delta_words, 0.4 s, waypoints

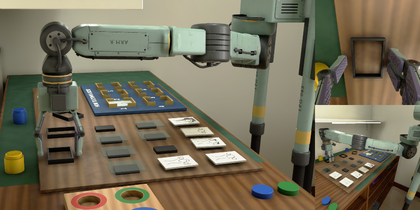R -213 375 956, -1 100 0, 97 1 26, 70. Base. Camera 1209, 1 27 96, 100 -2 0

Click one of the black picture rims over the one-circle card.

R right 0 tipaway 0 close 24 B500500500
